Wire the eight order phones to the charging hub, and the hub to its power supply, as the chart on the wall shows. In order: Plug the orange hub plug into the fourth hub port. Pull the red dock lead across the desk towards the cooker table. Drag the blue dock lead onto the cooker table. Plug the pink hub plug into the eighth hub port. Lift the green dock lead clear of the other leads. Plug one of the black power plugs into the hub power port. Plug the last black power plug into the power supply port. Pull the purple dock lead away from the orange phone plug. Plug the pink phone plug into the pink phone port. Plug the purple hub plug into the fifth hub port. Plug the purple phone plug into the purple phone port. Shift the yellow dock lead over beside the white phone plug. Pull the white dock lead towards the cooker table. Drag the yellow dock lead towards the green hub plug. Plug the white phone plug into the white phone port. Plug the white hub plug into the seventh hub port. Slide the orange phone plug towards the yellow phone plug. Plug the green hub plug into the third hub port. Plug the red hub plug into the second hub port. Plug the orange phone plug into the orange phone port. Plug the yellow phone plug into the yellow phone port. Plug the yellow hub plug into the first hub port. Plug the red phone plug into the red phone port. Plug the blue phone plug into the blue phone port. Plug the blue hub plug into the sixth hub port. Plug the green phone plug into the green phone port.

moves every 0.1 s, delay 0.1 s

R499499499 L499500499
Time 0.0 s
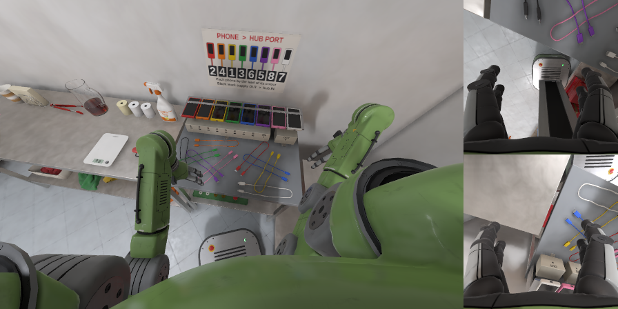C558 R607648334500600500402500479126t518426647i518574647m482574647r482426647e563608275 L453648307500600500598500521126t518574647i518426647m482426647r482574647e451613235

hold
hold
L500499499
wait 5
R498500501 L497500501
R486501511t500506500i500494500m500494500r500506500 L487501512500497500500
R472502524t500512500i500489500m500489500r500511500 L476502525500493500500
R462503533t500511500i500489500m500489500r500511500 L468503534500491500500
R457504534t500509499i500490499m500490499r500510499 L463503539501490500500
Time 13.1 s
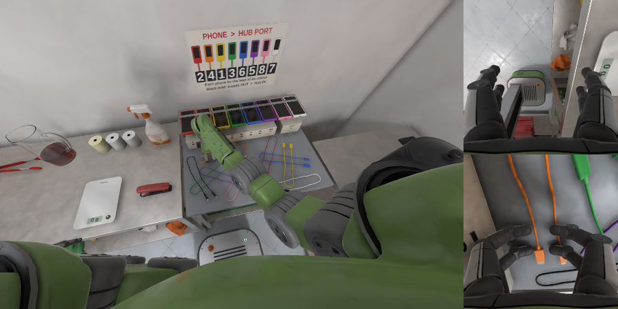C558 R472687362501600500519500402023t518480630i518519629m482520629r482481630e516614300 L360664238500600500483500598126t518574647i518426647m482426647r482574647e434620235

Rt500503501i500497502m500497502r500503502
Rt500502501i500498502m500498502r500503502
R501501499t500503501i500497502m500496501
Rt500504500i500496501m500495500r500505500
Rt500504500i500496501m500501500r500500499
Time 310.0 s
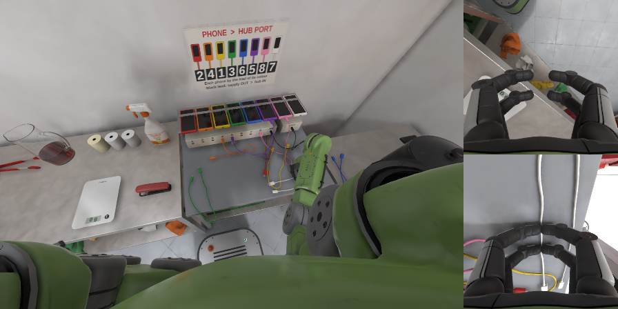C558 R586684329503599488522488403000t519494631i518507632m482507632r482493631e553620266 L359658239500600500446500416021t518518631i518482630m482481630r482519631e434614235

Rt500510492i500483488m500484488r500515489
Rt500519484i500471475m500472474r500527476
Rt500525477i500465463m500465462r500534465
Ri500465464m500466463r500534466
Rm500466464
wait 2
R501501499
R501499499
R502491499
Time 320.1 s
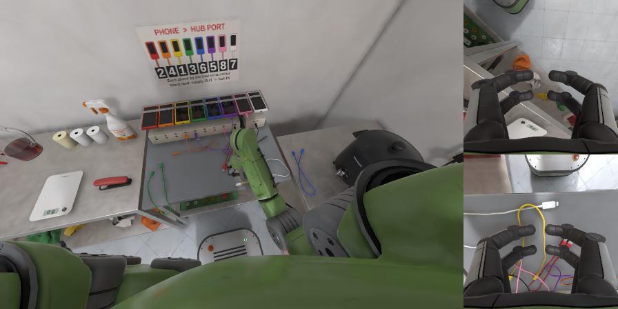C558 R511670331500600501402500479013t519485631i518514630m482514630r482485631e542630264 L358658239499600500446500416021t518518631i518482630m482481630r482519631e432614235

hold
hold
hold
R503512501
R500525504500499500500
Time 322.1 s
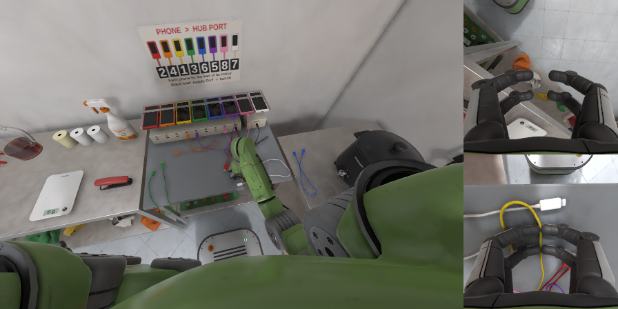C558 R513685333499600500403499478000t519492631i518508631m482507631r482492631e544637264 L359659239500600500446500416021t518518631i518482630m482481630r482519631e434614235

Rt500502500i500499500m500494500r500506500
Rt500505496i500491494m500491494r500509494
Rt500515488i500477482m500477482r500523482
Rt500523480i500467469m500467468r500532468
Rt500524479i500466466m500466464r500534465
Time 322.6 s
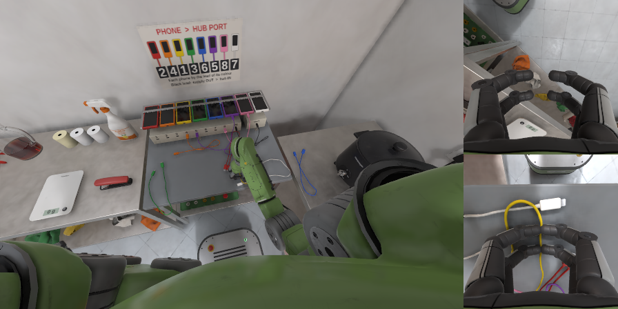C558 R513685333499600500403499478000t519495630i518506630m482506631r482493631e544637264 L359659239500600500446500416021t518518631i518482630m482481630r482519631e434614235

Ri500467467m500466465
hold
Rr500534466
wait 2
R501500499
R501497498499500500500
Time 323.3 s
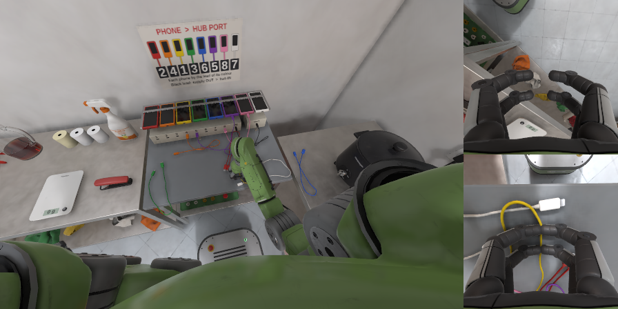C558 R513685333499600500403499478000t519495630i518506630m482506631r482494631e544637264 L359659239500600500446500416021t518518631i518482630m482481630r482519631e434614235

R501492498
R501486497498500499500
R500483493497500499500
R501484486497501499500
R502486480497502500500
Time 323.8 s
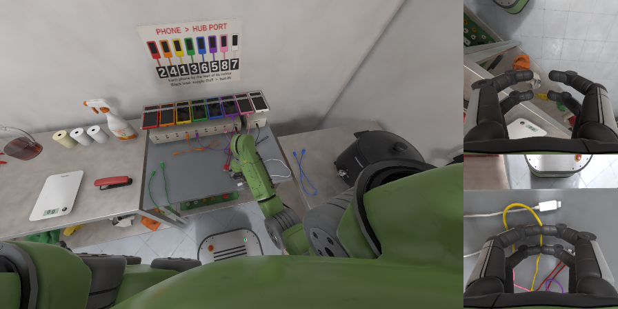C558 R513680331500600497402500478000t519495630i518506630m482506631r482494631e544634264 L359659239500600500446500416021t518518631i518482630m482481630r482519631e434614235

R502489477497502500500
R502490476497502499500
R502490475497503499500
R501490475497503500500
R499489476497504500500
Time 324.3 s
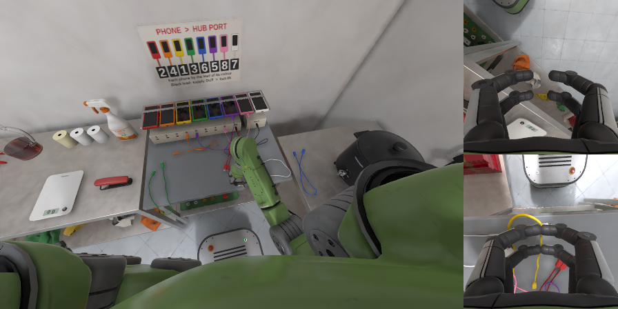C558 R513674319501600493402500482000t519495630i518506630m482506631r482494631e547631258 L359659239500600500446500416021t518518631i518482630m482481630r482519631e434614235

R498489476497505499500
R497489476497506500500
R495489476498507500500
R494489477498508500500
R494488478498508500500
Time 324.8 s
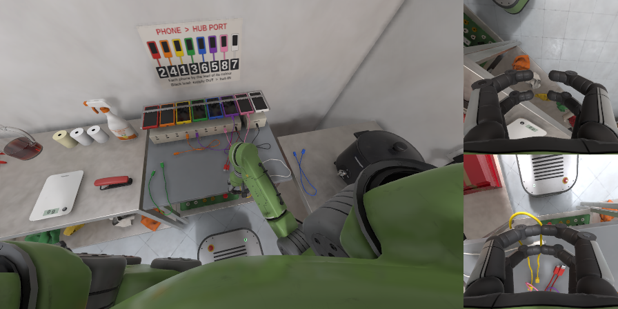C558 R512668306500599489400500492000t519495630i518506630m482506631r482494631e551627251 L359659239500600500446500416021t518518631i518482630m482481630r482519631e434614235

R494489478498508500500
R494490480498508500500
R496494487
hold
hold
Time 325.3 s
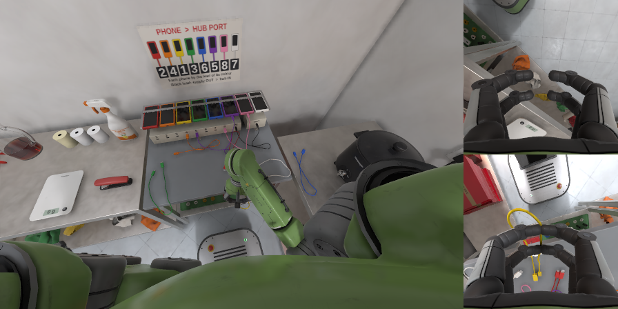C558 R508663296499599487400500505000t519495630i518506630m482506631r482494631e555622247 L359659239500600500446500416021t518518631i518482630m482481630r482519631e434614235

hold
hold
hold
hold
hold
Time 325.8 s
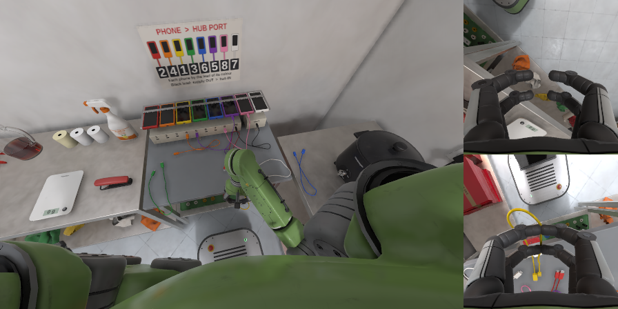C558 R508663296499599486400500505000t519495630i518506630m482506631r482494631e555622247 L359659239500600500446500416021t518518631i518482630m482481630r482519631e434614235

hold
R486499497500504500500e497498506
R470498495500507500500e493498513
R463498495500509500500e489500516
R462499496500509501500e486501516
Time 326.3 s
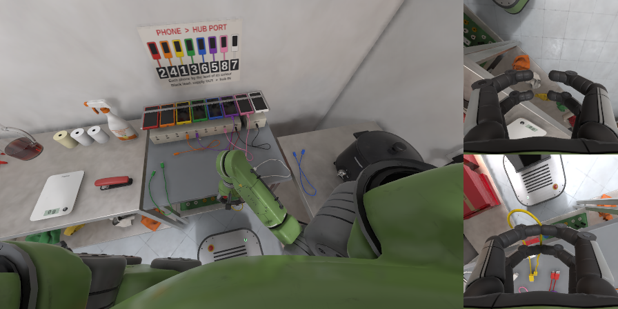C558 R500663295499599486401500512000t519495630i518506630m482506631r482494631e553622250 L359659239500600500446500416021t518518631i518482630m482481630r482519631e434614235

R461501499501510501500e482502517
R460503504501510501500e478502518
R459505509502510501500e473502520
R459507514502510500500
R459509517503510500500
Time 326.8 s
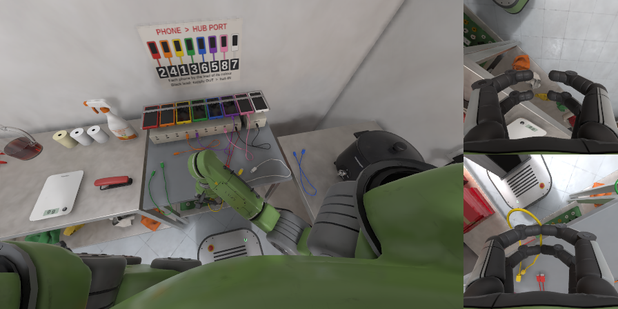C558 R478664297497599489404501529000t519495630i518506630m482506631r482493631e542621259 L359659239500600500446500416021t518518631i518482630m482481630r482519631e434614235

R459510519503509501500
R460511519503509501500
R462511519503509501500
R465512519503508500500
R467514519503507500500
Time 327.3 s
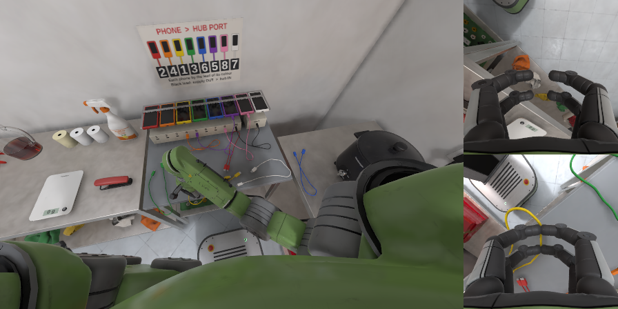C558 R457671307498600493411501545000t519495630i518506630m482506631r482494631e524624270 L360659239500600500446500416021t518518631i518482630m482481630r482519631e435614235

R469514518504505500500
R471515519504504500500
R471516519504504500500
R473516518503503500500
R479516514503502501500
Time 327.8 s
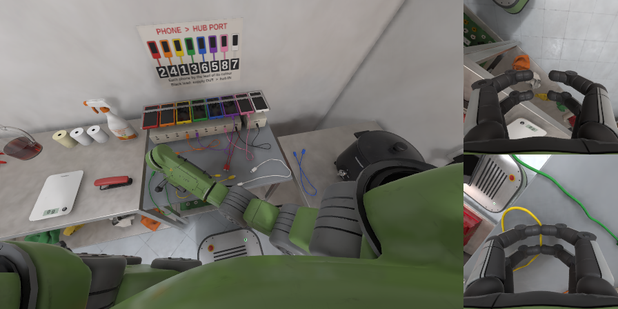C558 R440679317501600498415501553000t519495630i518506630m482506631r482494631e508622278 L360659239500600500446500416021t518518631i518482630m482481630r482519631e435614235

R486515509502502501500
R494510504
hold
hold
hold
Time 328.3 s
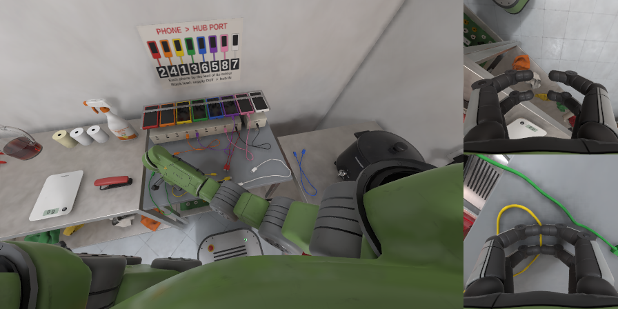C558 R435685320501600500416500555000t519495630i518506630m482506631r482494631e501620282 L360659239500600500446500416021t518518631i518482630m482481630r482519631e435614235

R497499503500487501500
R494499506500477501500i500467468m500466466
R496498505500482500500t500516486i500474478m500474477r500526477
Rt500501495i500493493m500493492r500508492
Rt500490501i500508500m500508499r500493499
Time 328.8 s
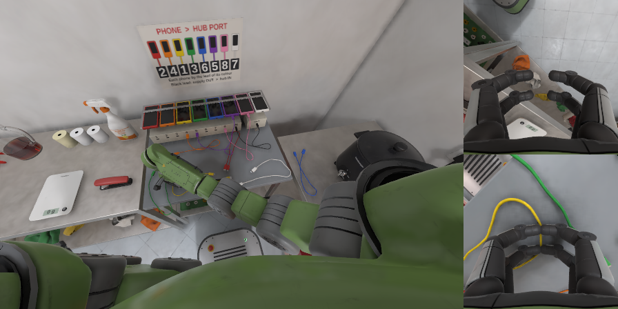C558 R433685322500600500406500534000t519494630i518506631m482506631r482493631e500618283 L360659239500600500446500416021t518518631i518482630m482481630r482519631e435614235

Rt499490500i500511500m500511499r500490499
Rt499490502i500512502m500511501r500489501
Rt500496500i500506501m500506501r500494501
Ri500501500m500501501r500499501
Rt500501500m500499500
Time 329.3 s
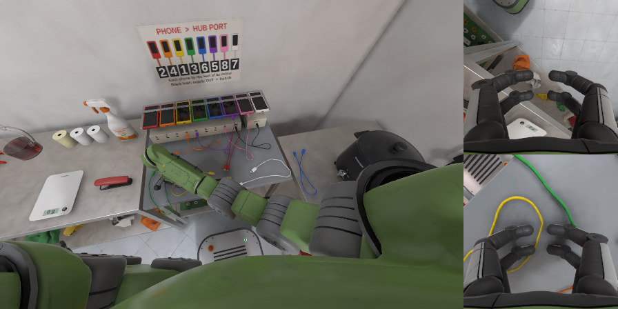C558 R433684322500600500406500534018t518483630i518517631m482517630r482483630e500618283 L360659239500600500446500416021t518518631i518482630m482481630r482519631e435614235

Rr500501500
hold
R501498499
R501496499
R501488499
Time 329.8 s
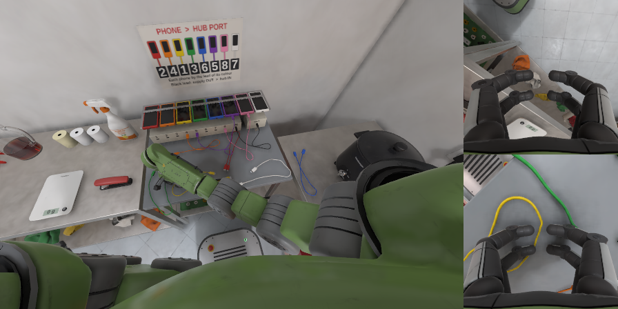C558 R433684322500600500406500534017t518484631i518516631m482516631r482484631e500618283 L360659239500600500446500416021t518518631i518482630m482481630r482519631e435614235

R504480499500499500500
R514478500500492500500
R527481500500484500500t500499500i500501500m500501500r500499500
R537488500500475500500
R542495500500468500500
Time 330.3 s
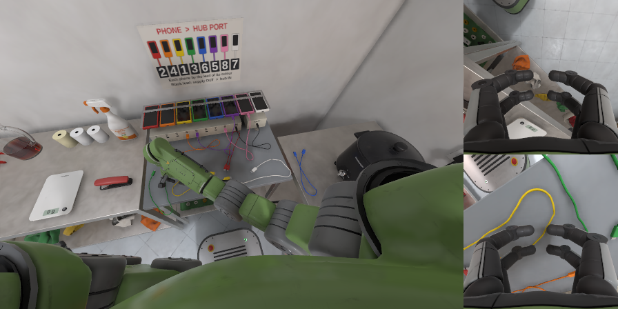C558 R441675322499600500402499518018t518483631i518517631m482516631r482484631e505619282 L360659239500600500446500416021t518518631i518482630m482481630r482519631e435614235

R545499500500466499500m500501500r500499500
R545500499500467499500
R544501499500468499500
R544501500500468499500
R545500500500468499500
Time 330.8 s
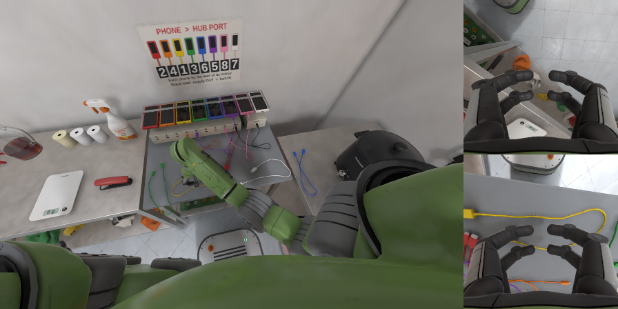C558 R463675323498600500409499459019t518483631i518517631m482517631r482483631e522623275 L359659239500600500446500416021t518518631i518482630m482481630r482519631e435614235

R545500500500467499500
R545500500500467499500
R545501500500468498500
R545501499500468498500
R545500500500468499500
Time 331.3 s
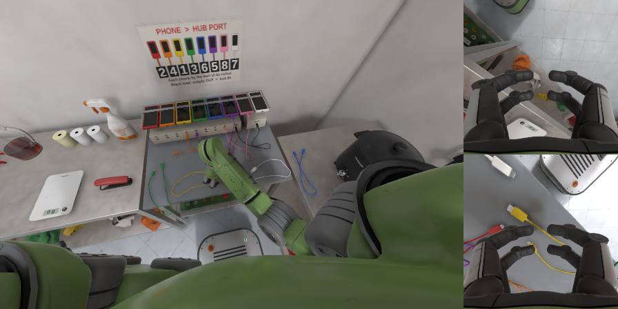C558 R487675323499600500448499415019t518483631i518517631m482518631r482482631e537623267 L359659239500600500446500416021t518518631i518482630m482481630r482519631e434614235

R545500500500468499500
R545501500500468499500
R545500500500467499500
R544500500500468499500
R541500500500471499500e508496484
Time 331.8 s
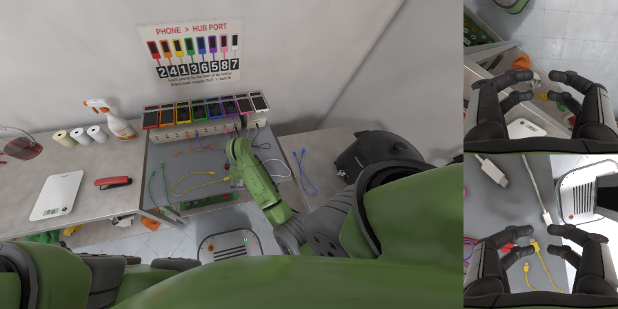C558 R510674323499600500505500400019t518483631i518517631m482518631r482482631e547620257 L359659239500600500446500416021t518518631i518482630m482481630r482519631e434614235

R536501499500474499500e506499487
R523501499500484499500e503500492
hold
hold
R500500500500500500500
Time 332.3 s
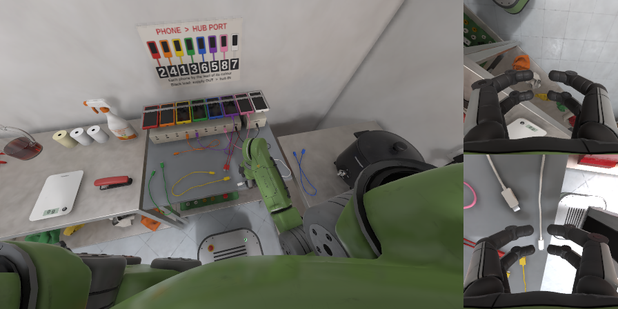C558 R522675323500600499534499406019t518483631i518517631m482518631r482482631e549619252 L359659239500600500446500416021t518518631i518482630m482481630r482519631e434614235

hold
hold
R499510498
R496519497
R494523496500501500500
R494522496
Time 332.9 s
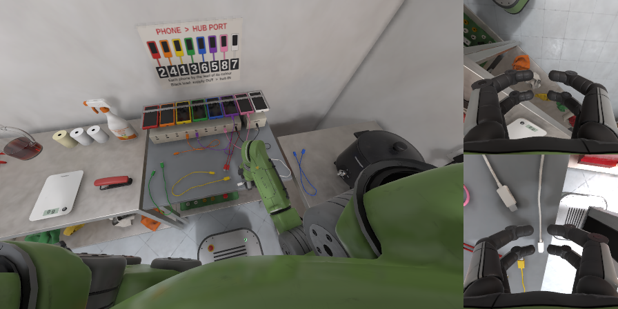C558 R521679323500600499534499406019t518483631i518517631m482518631r482482631e549621252 L359659239500600500446500416021t518518631i518482630m482481630r482519631e434614235

R494514497
R495506497
R497502498
hold
hold
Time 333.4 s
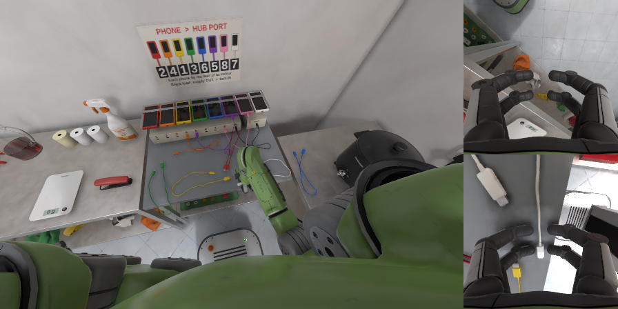C558 R518685321500600499533499406018t518483630i518517631m482517631r482483630e550624252 L359659239500600500446500416021t518518631i518482630m482481630r482519631e434614235

Rt500503500i500497500m500497500r500502500
Rt500505500i500495500m500495500r500505500
hold
Rt500503500i500495500m500495500r500505500
Rt500503500i500495500m500495500r500505500
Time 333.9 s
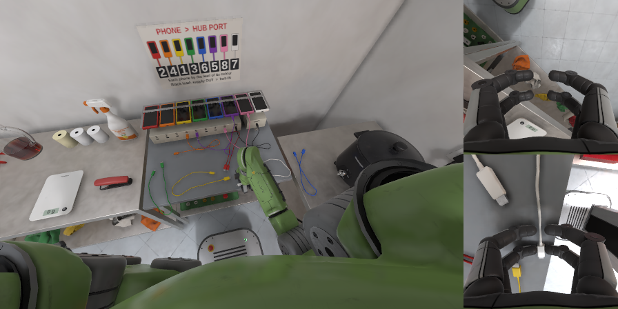C558 R518685321500600499533499406009t518488630i518513630m482513630r482487630e550624252 L359659239500600500446500416021t518518631i518482630m482481630r482519631e434614235

Ri500495500m500501500r500499500
Rt500503500i500495500m500501500r500499500
R501501500t500504500i500495500
Ri500496500
Rt500504500i500495500
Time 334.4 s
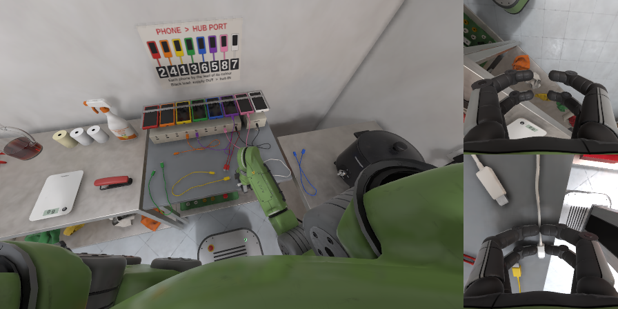C558 R518685321500600499533499406000t518492631i518506631m482514631r482486630e550624252 L359659239500600500446500416021t518518631i518482630m482481630r482519631e434614235

Rt500504500
Rt500504497i500493496m500493497r500507497
Rt500513489i500479483m500479486r500521486
Rt500521481i500469470m500469474r500531474
Rt500524478i500466465m500467470r500533470
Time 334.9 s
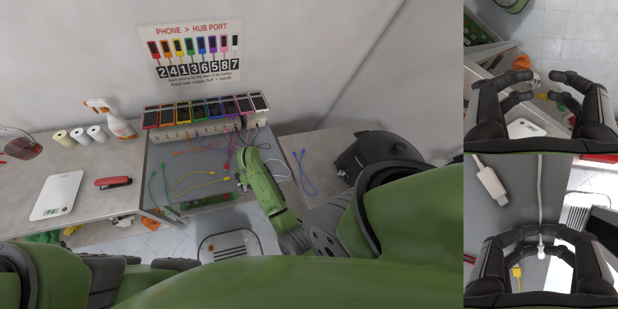C558 R518685321500600499533499406000t518493631i518506631m482512630r482488630e550624252 L359659239500600500446500416021t518518631i518482630m482481630r482519631e434614235

Rt500523479i500467467r500533471
Rm500467471
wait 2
Ri500468468
hold
R501497500
R501492500
R502483500
R503477500
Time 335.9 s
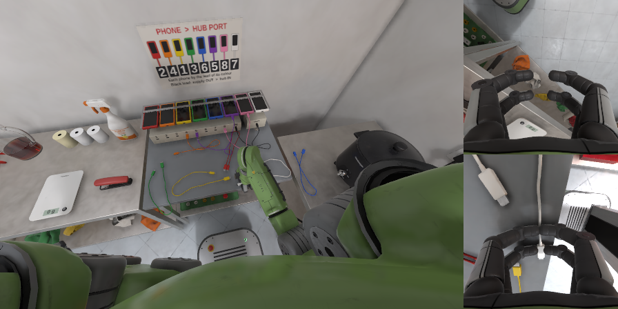C558 R518684321500600499533499406000t518493630i518505630m482511630r482488630e550623252 L359659239500600500446500416021t518518631i518482630m482481630r482519631e434614235

R502483500
hold
hold
R501500500
R501501501500501500500
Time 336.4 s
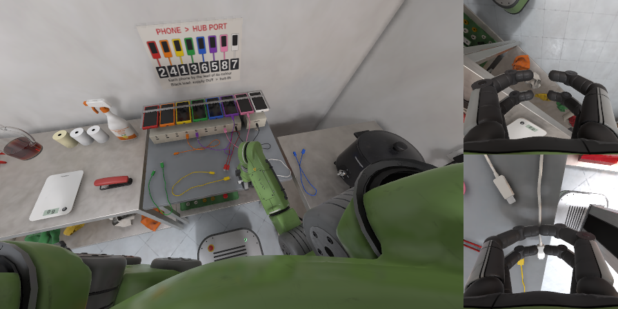C558 R519678322500600499533499406000t518493630i518505630m482511630r482488630e550621252 L359659239500600500446500416021t518518631i518482630m482481630r482519631e434614235

R498506505500503500500
R495512510500506500500
R495515510500506500500
R496515508501505500500
R498511504
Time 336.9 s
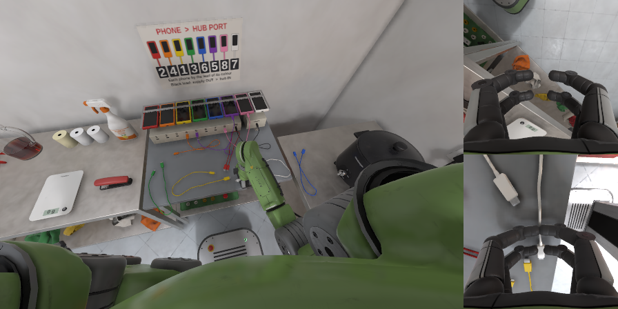C558 R517683325500600499526499403000t518493630i518505630m482511630r482488630e548623255 L359659239500600500446500416021t518518631i518482630m482481630r482519631e434614235

R500506500
R501502499
hold
hold
R501501500
hold
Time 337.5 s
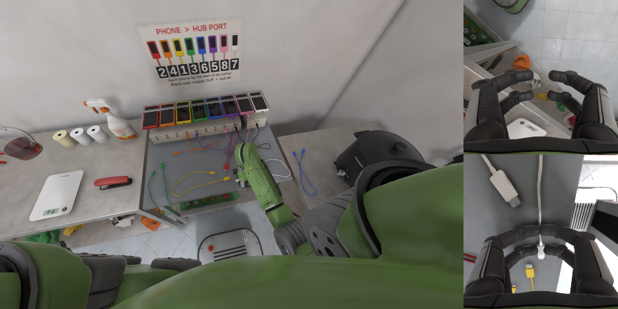C558 R516685326500600500525500403000t518493630i518505630m482511630r482488630e548625256 L359659239500600500446500416021t518518631i518482630m482481630r482519631e434614235

Rt501523480
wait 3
Rt500523479i500467467
hold
hold
Ri500468468
R501501499t500516486i500476478m500474480r500527480
Rt500502495i500495493m500490493r500510493
Rt500491500i500511500m500504500r500496500
Rt500489501i500513501m500507501r500494501
Rt501490502i500514502m500508502r500493502
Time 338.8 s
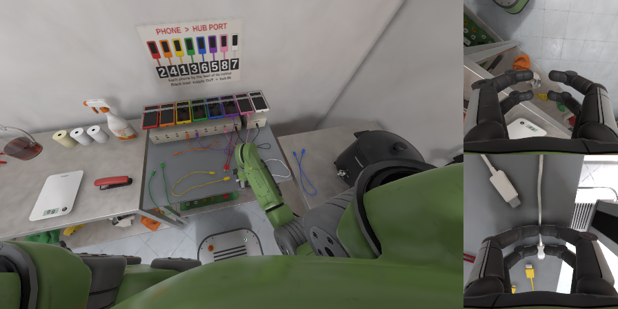C558 R516686326500600500525500403000t518491629i518506628m482512629r482487629e548625256 L359659239500600500446500416021t518518631i518482630m482481630r482519631e434614235

Ri500507501
Rt500497501m500504501r500496501
Rt500498501m500503501
hold
Ri500499500
Rt500501500m500501500r500501500
Rt500506498i500493497m500493497r500507497
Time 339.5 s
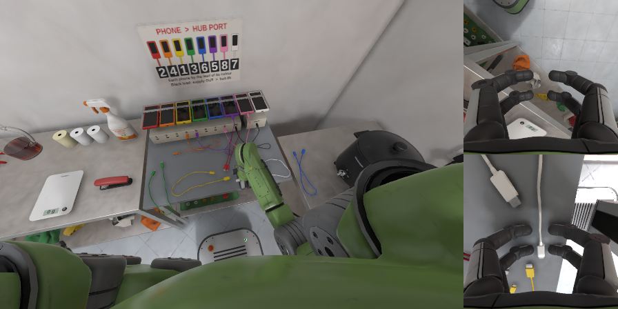C558 R516685326500600500525500403022t519481630i518518630m482519630r482481630e548625256 L359659239500600500446500416021t518518631i518482630m482481630r482519631e434614235

Rt500510495i500487493m500486493r500514493
Rt500512494i500484491m500482491r500517491
Rt500496502i500505503m500504503r500495503
Ri500511506m500507504r500493504
Rm500508504r500492504
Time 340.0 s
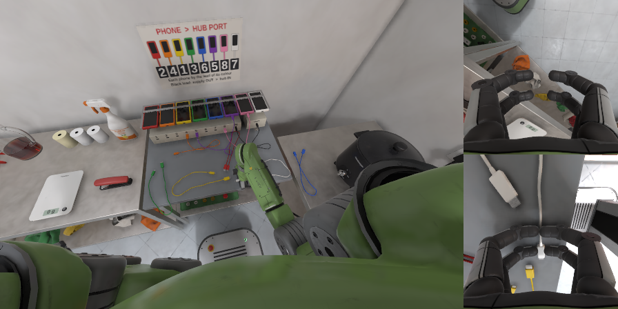C558 R516686326500600500525500403006t519488628i518509627m482513629r482486629e548625256 L359659239500600500446500416021t518518631i518482630m482481630r482519631e434614235

Rm500506503r500494503
R501500499t500499501
Rm500503502
R502500499500499500500
hold
R502503500r500499501
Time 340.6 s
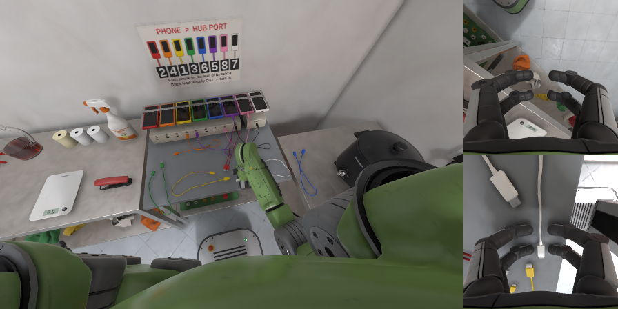C558 R516685326500600500525500403019t519482631i518517630m482519631r482481631e548625256 L359659239500600500446500416021t518518631i518482630m482481630r482519631e434614235

R502505500m500501501r500500501
hold
R502505499m500500501r500500501
Rm500499501
Rr500501501
hold
R501504499499499500500m500499501r500501501
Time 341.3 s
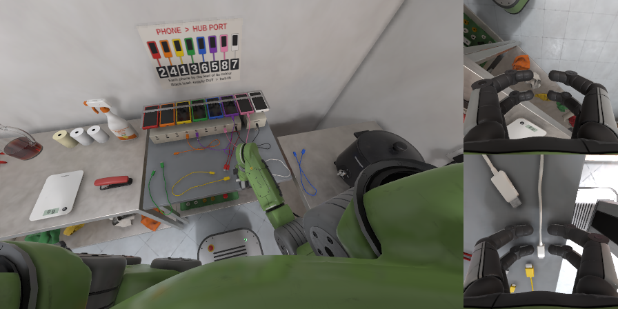C558 R517685326500600500526500403019t519482631i518517630m482519631r482481631e548625256 L359659239500600500446500416021t518518631i518482630m482481630r482519631e434614235

R501503499t500502500i500498501m500497501r500503501
Rt500504500i500496500m500495500r500505500
Rt500504500i500495500m500495500r500505500
Rt500503500i500495500m500495500r500505500
Rt500503500i500496500m500495500r500505500
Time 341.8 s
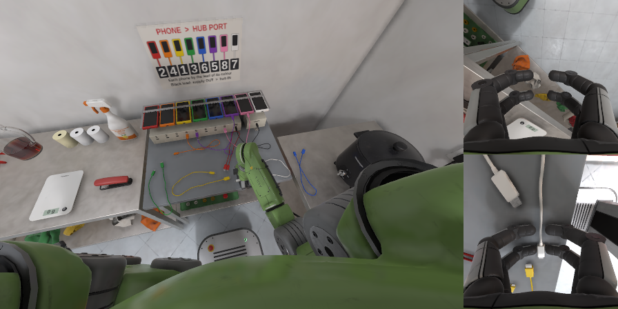C558 R516685326499600500526500404011t519486630i518513630m482514630r482486630e548625256 L359659239500600500446500416021t518518631i518482630m482481630r482519631e434614235

Ri500496500m500500501r500500501
Rt500503500i500496500m500501500r500499500
Rt500503501i500496501
Rt500504500i500496500
Ri500496500
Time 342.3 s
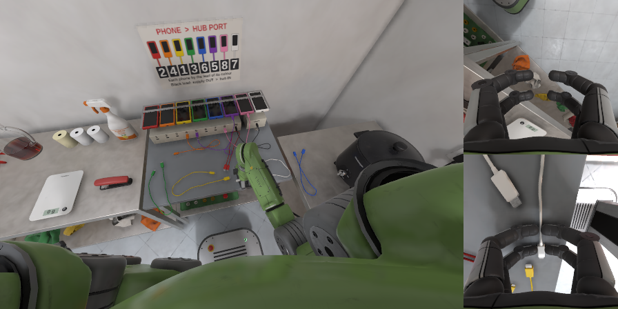C558 R517685326499600500526500404000t519491630i518507630m482514630r482487630e548625256 L359659239500600500446500416021t518518631i518482630m482481630r482519631e434614235

Rt500503500i500496500
Rt500504500i500495500
Rt500501500i500500501
Rt500508494i500486491m500486492r500514492
Rt500517486i500474478m500473480r500527480
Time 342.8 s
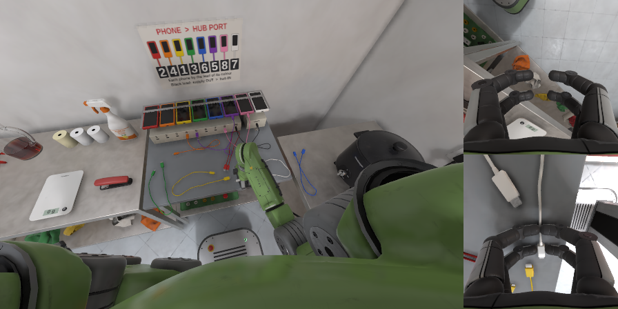C558 R517685326500600500526500404000t519492631i518506631m482514630r482487630e548625256 L359659239500600500446500416021t518518631i518482630m482481630r482519631e434614235

Rt500523480i500467467m500467471r500533471
hold
Ri500468469
R501502498500500500500
hold
hold
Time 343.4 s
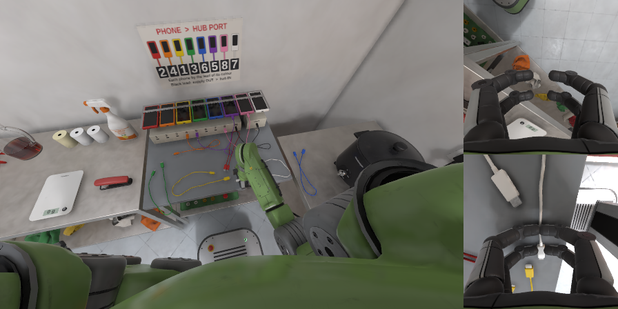C558 R516686326500600500527500404000t519493630i518505629m482512629r482488629e548625256 L359659239500600500446500416021t518518631i518482630m482481630r482519631e434614235

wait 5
R502494499
R503485499
R503479502500501500500
R504480504500503500500
R505481508500508500500
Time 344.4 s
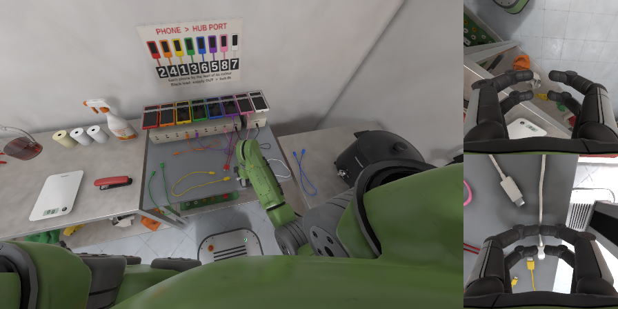C558 R517679326500600500525500403000t519493630i518505630m482512629r482488629e548623256 L359659239500600500446500416021t518518631i518482630m482481630r482519631e434614235

R506483512499513500500
R508485515499516500500
R509485515500516500500
R508485514500515500500
R507486513500514500500
